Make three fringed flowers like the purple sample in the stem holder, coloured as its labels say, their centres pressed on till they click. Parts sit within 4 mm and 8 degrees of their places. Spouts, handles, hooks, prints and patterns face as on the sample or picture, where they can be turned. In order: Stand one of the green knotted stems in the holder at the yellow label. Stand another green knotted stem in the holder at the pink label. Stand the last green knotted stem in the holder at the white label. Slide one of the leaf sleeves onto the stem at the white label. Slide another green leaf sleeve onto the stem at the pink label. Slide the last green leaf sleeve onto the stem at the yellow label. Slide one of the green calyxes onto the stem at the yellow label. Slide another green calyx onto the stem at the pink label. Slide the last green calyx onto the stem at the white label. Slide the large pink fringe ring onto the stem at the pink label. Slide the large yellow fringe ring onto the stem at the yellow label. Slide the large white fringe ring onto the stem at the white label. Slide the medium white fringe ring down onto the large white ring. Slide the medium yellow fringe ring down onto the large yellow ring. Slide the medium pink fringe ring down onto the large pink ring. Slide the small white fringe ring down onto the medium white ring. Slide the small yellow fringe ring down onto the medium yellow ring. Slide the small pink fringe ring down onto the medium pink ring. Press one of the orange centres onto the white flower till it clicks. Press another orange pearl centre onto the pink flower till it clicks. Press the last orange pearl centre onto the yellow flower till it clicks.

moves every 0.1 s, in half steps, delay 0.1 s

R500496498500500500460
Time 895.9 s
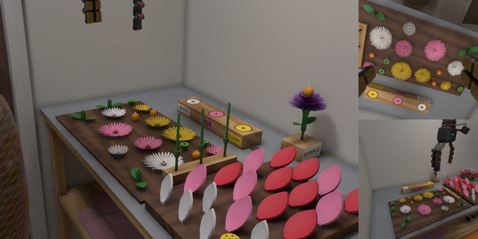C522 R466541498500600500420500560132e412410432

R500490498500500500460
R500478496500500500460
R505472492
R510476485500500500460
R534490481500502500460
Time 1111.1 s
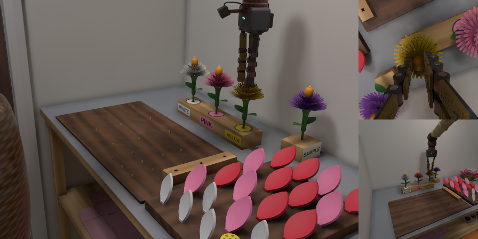C522 R551574515500600500479500598019e471461461

R496486500
R496486498
hold
R498494500
hold
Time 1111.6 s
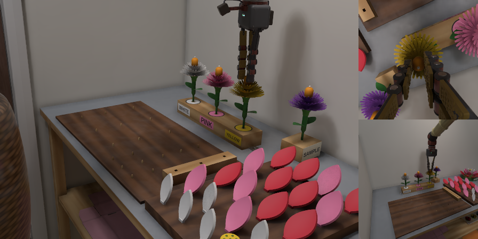C522 R551572515500600500479500598019e470460460

hold
hold
R496498498
R496504498
R496506498
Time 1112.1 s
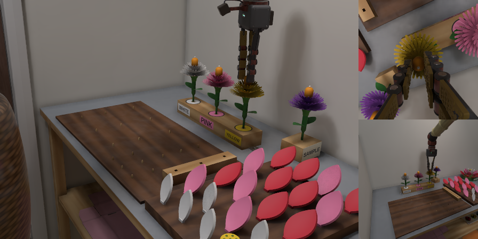C522 R551573515500600500479500598019e470460461

R496502498500500500517
hold
R496496500
hold
hold
hold
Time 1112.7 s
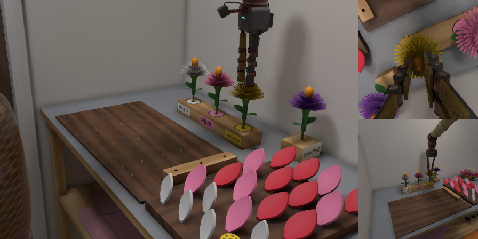C522 R550574515500600500479500598020e471461461

hold
hold
hold
hold
R496484498
R496470500
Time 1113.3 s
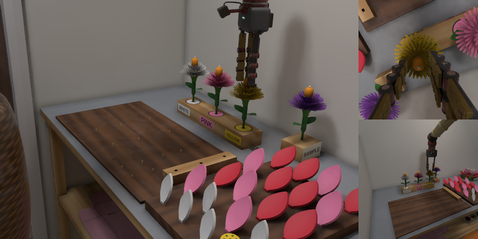C522 R550574515500600500479500598036e471461461

R491444505500498500500
R485428511500494500500
R476418522500484500500
R467420529500474500500
R465426533500468500500
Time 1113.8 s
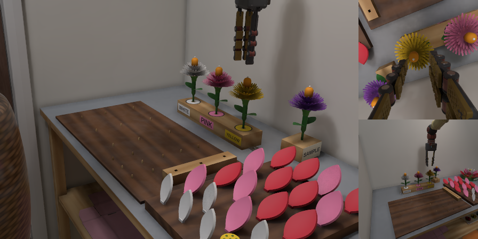C522 R547558518500600500472500596036e467454460

R469430531500470500500
R478448522500480500500
R485464513500490500500
R492482503
hold
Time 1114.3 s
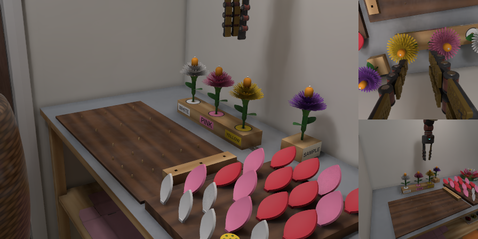C522 R542545524501600500454500589036e461448461

hold
hold
hold
hold
hold
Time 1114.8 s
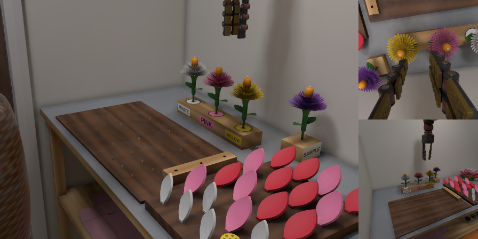C522 R542545524501600500455500589036e461447461

hold
hold
hold
hold
hold
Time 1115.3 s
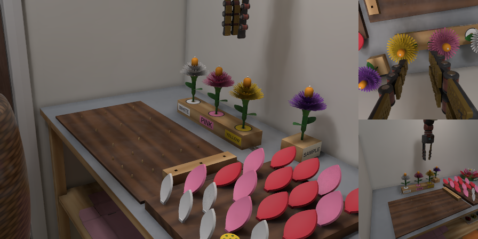C522 R542545524500600500455500589036e461447461

done
